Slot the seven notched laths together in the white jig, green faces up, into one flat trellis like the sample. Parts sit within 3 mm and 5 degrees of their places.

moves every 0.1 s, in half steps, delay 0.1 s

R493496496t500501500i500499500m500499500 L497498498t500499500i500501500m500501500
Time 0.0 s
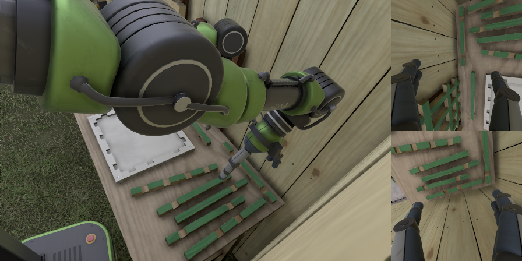C547 R546617331500600500593500536126t500425646i512574647m488574647e491530298 L537616380548588506418546465126t500575645i512426647m488426647e439560369

R498502503501518494500t500509500i500491500m500491500 L487492502498486499500t500491500i500509500m500509500
R504510514501546482500t500512500i500488500m500488500 L475484506496462500500t500488500i500512500m500512500
R488530512500570479500t500511500i500489500m500489500 L458474517495438501500t500489500i500511500m500511500
R462550501501582482500t500510499i500490499m500490499 L445464531492424502500t500489500i500511500m500511500
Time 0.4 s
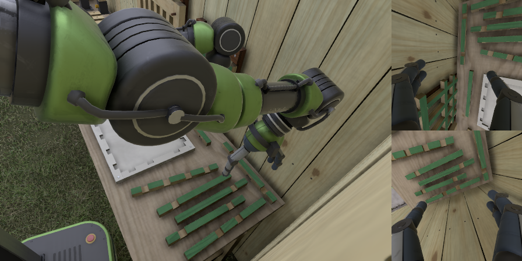C547 R547618333505600500598495521112t500435646i512564647m488564647e490533297 L535615380547588511424546455113t500566646i512436647m488436647e437561369

R428562484500586493500t500511500i500489500m500489500 L431454543489414503500t500489500i500511500m500511500
R396568467497584501500t500511500i500489500m500489500 L423446557487406502500t500489500i500511500m500511500
R383558459499582506500t500512500i500488500m500488500 L414440563485400503500t500489500i500511500m500511500
R380542460500582507500t500511500i500489500m500489500 L409438565482396503500t500489500i500511500m500511500
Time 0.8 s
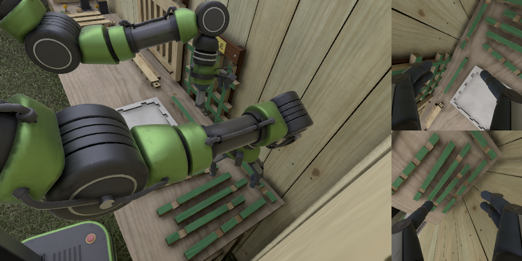C547 R533630329507600494594491467083t500449646i512549647m488549647e469563286 L522606390533590528462540416084t500551646i512450647m488450647e427568371

R385528463506582506500t500511500i500489500m500489500 L402436565477394503500t500489500i500511500m500511500
R390524466509584505500t500511500i500488500m500488500 L397436565475392504500t500489500i500511500m500511500
R393534465509584505500t500512500i500488500m500488500 L393436565473394503500t500489500i500512500m500512500
R395548466509582505500t500511500i500489500m500489500 L390436566472394504500t500488500i500512500m500512500
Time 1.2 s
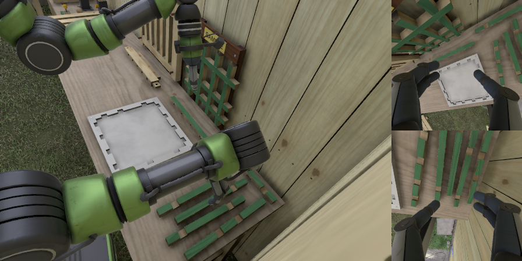C547 R516635324502600495571495430060t500461646i512538647m488538647e453575276 L507596400515594530513528405062t500540646i512461647m488461647e421572374

R402562466509576505500t500510498i500493499m500493499 L393438565471398502500t500494499i500504499m500504499
R413566470507568504500t500503500i500497500m500497500 L395438564472400500500t500482495i500513497m500513497
R435558476504554500500t500510497i500492498m500492498 L404440562474406497500t500494499i500505499m500505499
R460542486502538497500t500519494i500484496m500484496 L416442557475410495500t500485496i500513498m500513498
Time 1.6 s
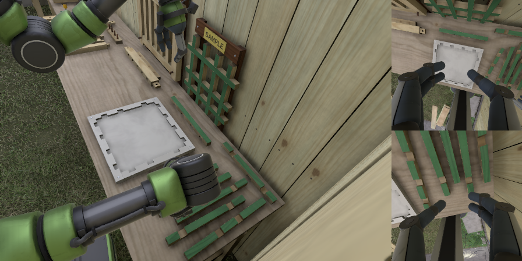C547 R498646318498600500531500405040t500471645i512529646m488529646e428583263 L486584413499599516571512430032t500523643i512474645m488475645e412575380

R481524493500522496500t500499500i500500501m500500501 L429454546476420493500t500507502i500497501m500497501
Ri500505501m500505501 L443466534477430491500t500507502
R498504499501504498500t500488504 L461480519482448494500
L478490506i500497501m500497501
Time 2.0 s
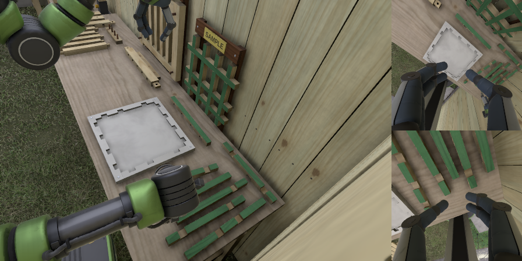C547 R496650318500600500521500402038t500472645i512527646m488527646e423583261 L476578420500600502594501466038t500528645i512473646m488473646e406576383

L491494499
L497498498500498500500
hold
hold
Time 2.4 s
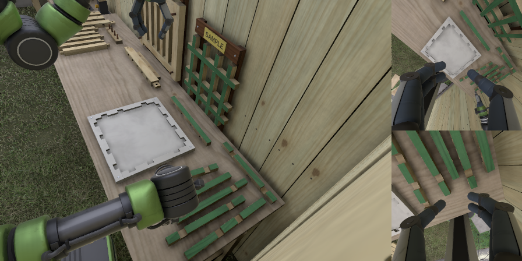C547 R496650318500600500521500402041t500470646i512528646m488528646e423583261 L475578420500600500596500471041t500529645i512472647m488472647e406576383

hold
hold
R497498498 L497498498
L496496495
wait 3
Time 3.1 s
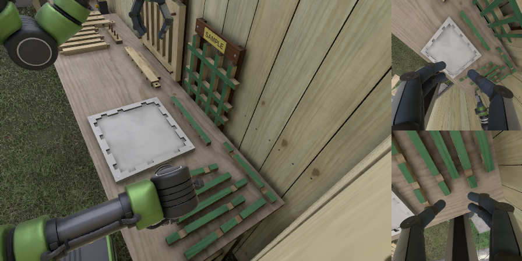C547 R496650318500600500521500402041t500470646i512528646m488528646e423583261 L475577420500600500596500470041t500529645i512472647m488472647e405576383

hold
B504502506
B513507521
B524514539
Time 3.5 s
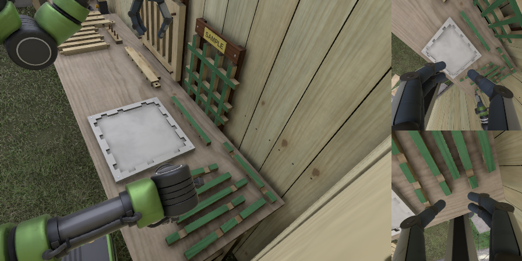C547 R496649322500600501523501403041t500470646i512528646m488528646e426583264 L473577423500600501596500473041t500529645i512472647m488472647e405576386

B531519551
B532520553
B527517545
L494498499 B518511529
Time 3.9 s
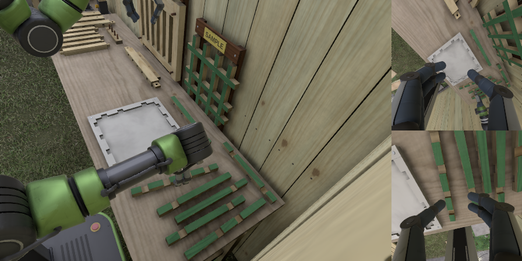C547 R502650350500600500536500407041t500470646i512528646m488528646e437583279 L465578447500600500599500486041t500529645i512472647m488472647e402576398

hold
hold
hold
hold
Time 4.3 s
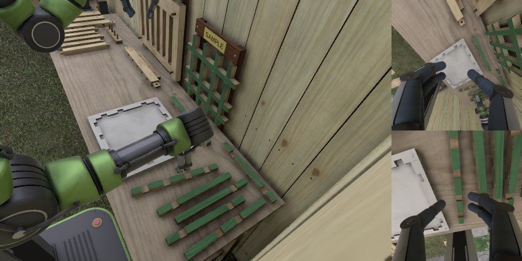C547 R501649356500600500539500408041t500470646i512528646m488528646e440584286 L461577452500600500599500489041t500529645i512472647m488472647e400577403

hold
hold
hold
hold
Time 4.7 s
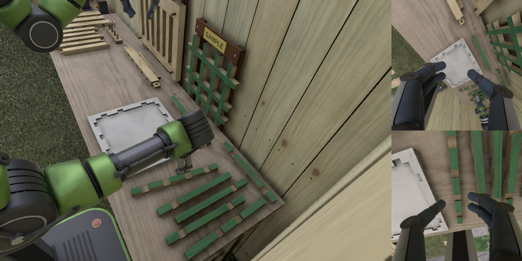C547 R502650356500600500539500408041t500470646i512528646m488528646e441583286 L462578453500600500599500489041t500529645i512472647m488472647e400576403

hold
hold
hold
hold
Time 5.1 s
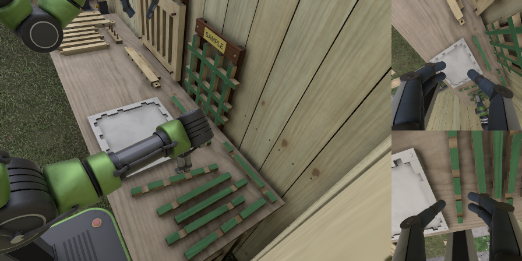C547 R501649356500600500539500408041t500470646i512528646m488528646e441583286 L461577452500600500599500489041t500529645i512472647m488472647e400576403

hold
R500506500e502508501 L499508502e502506501
R498520499e500522500 L497522498e500522500
R498540496e502538501 L496538495e498540499
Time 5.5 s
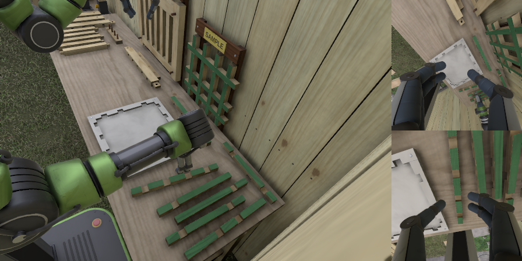C547 R502650356500600500539500408041t500470646i512528646m488528646e441584286 L461578452500600500599500489041t500529645i512472647m488472647e400576403

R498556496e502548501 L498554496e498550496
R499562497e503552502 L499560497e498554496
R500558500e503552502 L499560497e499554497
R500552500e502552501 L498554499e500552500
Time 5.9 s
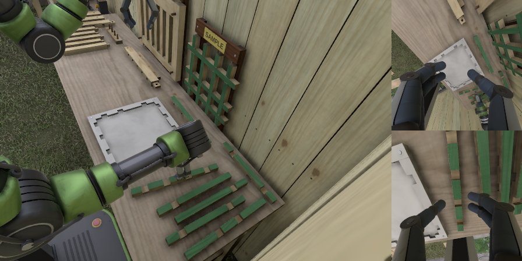C547 R501660356500600500539500408041t500470646i512528646m488528646e441591286 L461588452500600500599500489041t500529645i512472647m488472647e400584402

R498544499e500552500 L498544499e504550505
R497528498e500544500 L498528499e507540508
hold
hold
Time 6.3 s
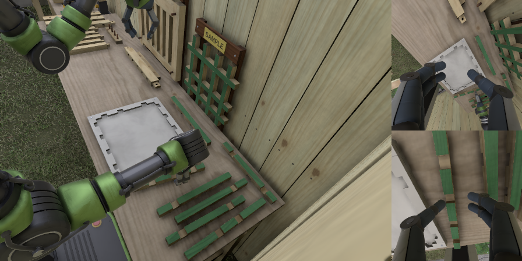C547 R501667356500600500539500408041t500470646i512528646m488528646e441600286 L461595452500600500599500489041t500529645i512472647m488472647e400593403

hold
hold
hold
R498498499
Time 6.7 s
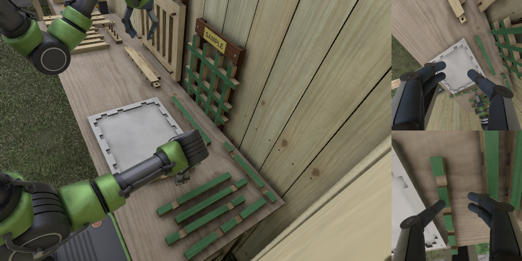C547 R501667356500600500539500408041t500470646i512528646m488528646e441601286 L461595452500600500599500489041t500529645i512472647m488472647e400594403

R489490498
R473480498
R445474496
R420478495 L498498496
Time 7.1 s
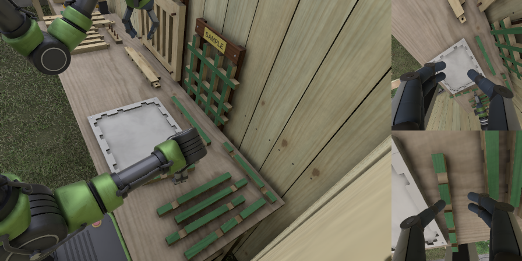C547 R499665356500600500539500408041t500470646i512528646m488528646e440601285 L461595452500600500599500489041t500529645i512472647m488472647e400594403

R409494493
R412514495
R435524497
R458526496
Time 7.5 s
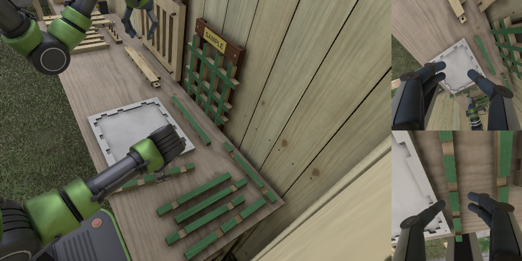C547 R484665355500600500539500408041t500470646i512528646m488528646e432601278 L461595452500600500599500489041t500529645i512472647m488472647e400594403

R480518498
R492510498
hold
hold
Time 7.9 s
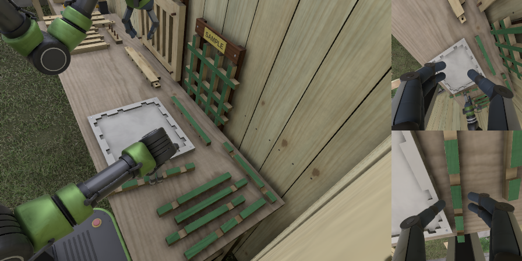C547 R481668355500600500539500408041t500470646i512528646m488528646e430601275 L461595452500600500599500489041t500529645i512472647m488472647e400594403

hold
R498514496t500509500i500493501m500493501
R497530498t500513500i500489501m500489501
R497540498t500513499i500488500m500488500
R498538499t500503499i500497499m500497499
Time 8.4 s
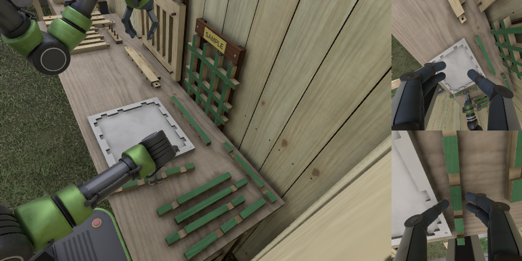C547 R480671355500600500539500408026t500479646i512522647m488522647e430601275 L461595452500600500599500489041t500529645i512472647m488472647e400594403

R499524497t500509497i500492498m500492498
R499512497t500502499i500498499m500498499
Rt500510497i500491498m500492498
Rt500517493i500486495m500486495
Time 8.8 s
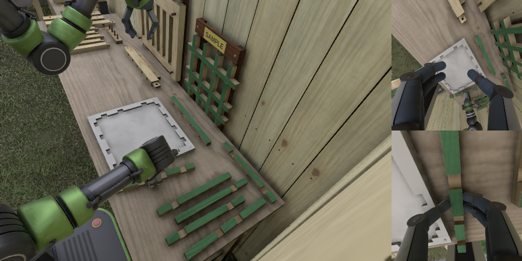C547 R480675355500600500539500408017t500483645i512517646m488517646e430601276 L461595452500600500599500489041t500529645i512472647m488472647e400594403

Rt500521491i500483494m500483494
R499500497i500484494m500484494
R499492497
R498480499
R497460505500494500500
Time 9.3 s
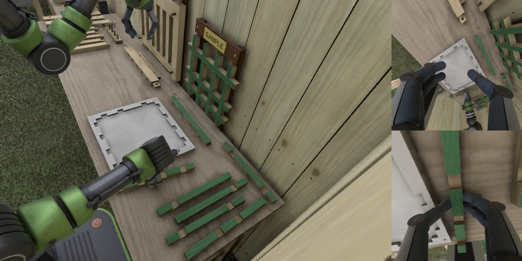C547 R480674355500600500539500408016t500484644i512517646m488517646e430601276 L461595452500600500599500489041t500529645i512472647m488472647e400594403

R492442514500484500500
R480438535499462497500
R468446558499440497500
R458464584500414496500
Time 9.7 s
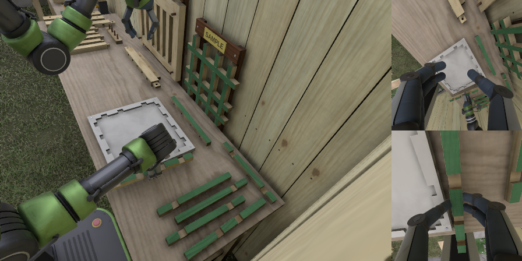C547 R478664360501600500555499417016t500484644i512517646m488517646e433601278 L461595452500600500599500489041t500529645i512472647m488472647e400594403

R450482598501398498500
R444492608501388498500
R442496612501384498500
R442498612504382498500
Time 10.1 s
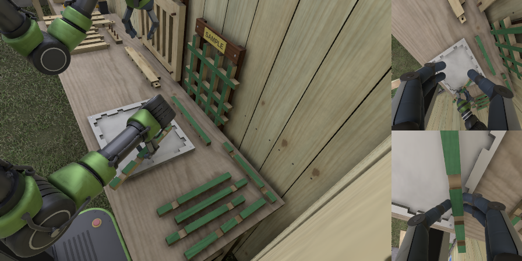C547 R470663376503600501591498458016t500484644i512517646m488517646e440601290 L461595452500600500599500489041t500529645i512472647m488472647e400594403

R443498610504384498500
R444498604504390500500
R450498594504400500500
R461502570502424501500
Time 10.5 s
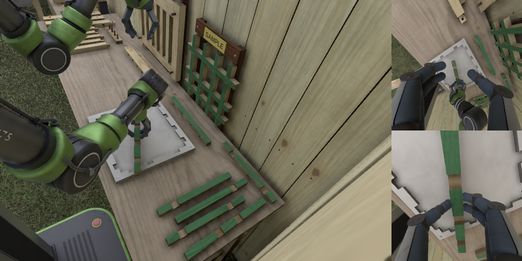C547 R461663395503600505597496524016t500484644i512517646m488517646e447595313 L461595452500600500599500489041t500529645i512472647m488472647e400594403

R473508547502448501500
R484512523502472501500
R493512508
R500510500
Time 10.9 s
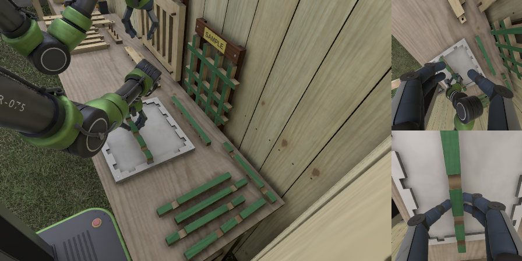C547 R456665403500600506585497552016t500484644i512517646m488517646e448588327 L461595452500600500599500489041t500529645i512472647m488472647e400594403

R501510498
hold
R499502497
hold
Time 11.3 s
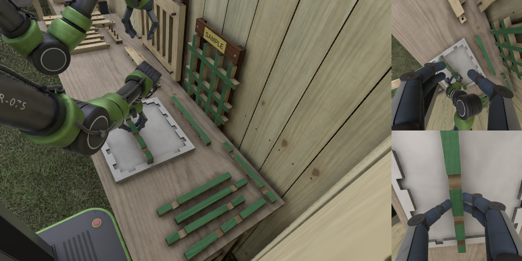C547 R456666404500600506585496553016t500484644i512517646m488517646e448587329 L461595452500600500599500489041t500529645i512472647m488472647e400594403

hold
hold
hold
hold
R500498496
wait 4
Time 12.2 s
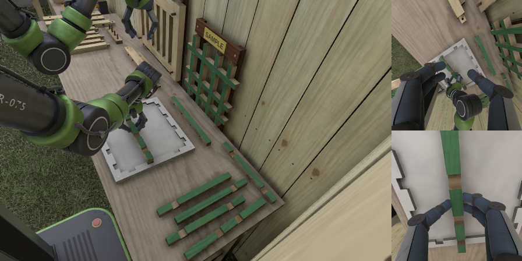C547 R457666403500600506585496553016t500484644i512517646m488517646e448588328 L461595452500600500599500489041t500529645i512472647m488472647e400594403

R499500497
R499504497500498500500
R499508497t500519492
R499510497
R499510497
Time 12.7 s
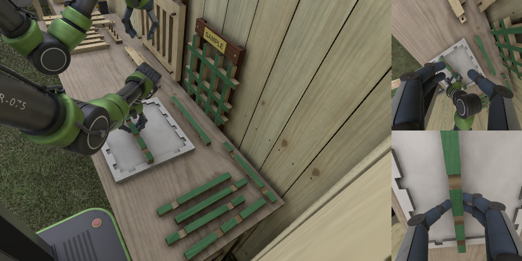C547 R457668403500600506584497553016t500484644i512517646m488517646e449587329 L461595452500600500599500489041t500529645i512472647m488472647e400594403

R499508497
R500506496
R501504494
R501506494498500499500
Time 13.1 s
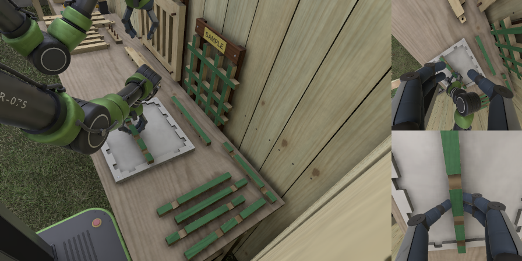C547 R457669403500600506584496553016t500484644i512517646m488517646e449587329 L461595452500600500599500489041t500529645i512472647m488472647e400594403

R500508496496500500500
R499512497492500498500
R501512498492500498500
R501512498494500499500
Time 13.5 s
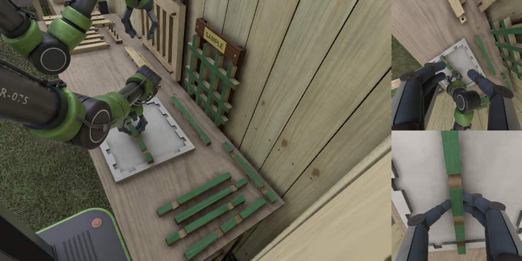C547 R457671403501600503584498554016t500484644i512517646m488517646e449585332 L461595452500600500599500489041t500529645i512472647m488472647e400594403

R504510498
R502504497498500499500
hold
R502498497
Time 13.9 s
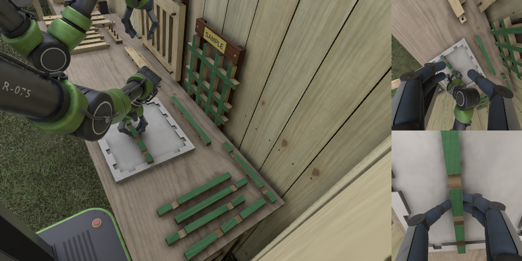C547 R457672403501600501584498554016t500483644i512517646m488517646e450583335 L461595452500600500599500489041t500529645i512472647m488472647e400594403

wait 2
Rt500511496i500491497m500491497
R502496497t500501500i500499500m500499500
Rt500499500i500501500m500501500
R500494496t500498500i500503500m500503500
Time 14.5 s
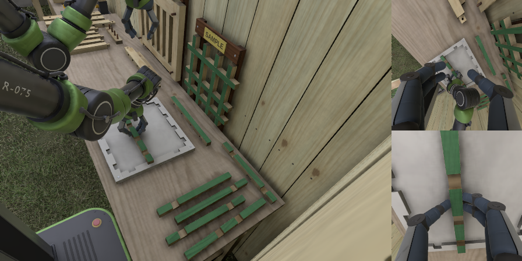C547 R457672403501600501584498554019t500481645i512518647m488518646e450583335 L461595452500600500599500489041t500529645i512472647m488472647e400594403

Rt500497500i500504500m500504500
R499492497t500494500i500507500m500507500
R499486497t500493500
R503478495500502500500t500495500
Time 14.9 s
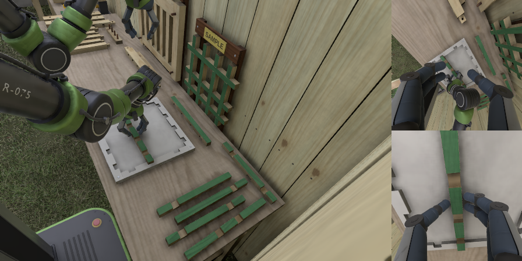C547 R457671403501600501584498554028t500477645i512522647m488522646e450584334 L461595452500600500599500489041t500529645i512472647m488472647e400594403

R516464481500510500500i500502500m500502500
R534452462500520500500
R557456434500536500500i500501500m500501500
R576468413499548502500
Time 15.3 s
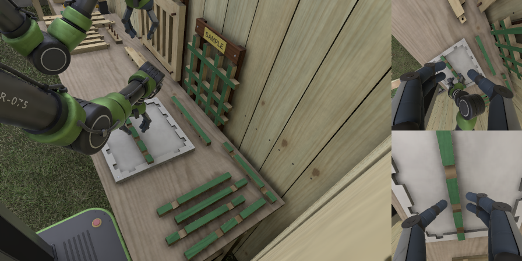C547 R461665400502600501588498547035t500474645i512525647m488525646e450587329 L461595452500600500599500489041t500529645i512472647m488472647e400594403

R594482395499558502500
R602492388500564500500
R606498386500566500500
R606500386500566500500
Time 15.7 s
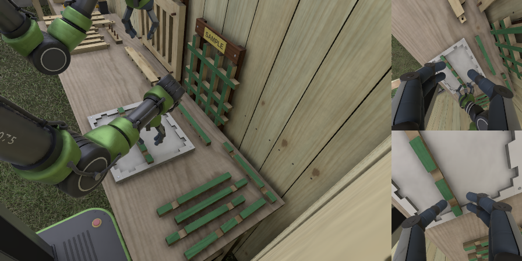C547 R479662380501600501600499510035t500474645i512526647m488526646e451596308 L461595452500600500599500489041t500529645i512472647m488472647e400594403

R606498386500564500500
R604498385500564500500
R604500385498564499500
R604500385498566499500
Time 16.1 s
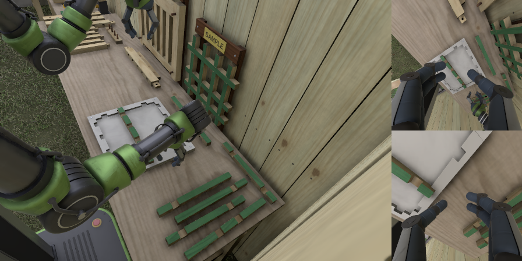C547 R497662361500600500596500471035t500474645i512526647m488526646e451599296 L461595452500600500599500489041t500529645i512472647m488472647e400594403

R605500388498566499500
R604500385500566500500
R606500386500564500500
R602502388500564500500
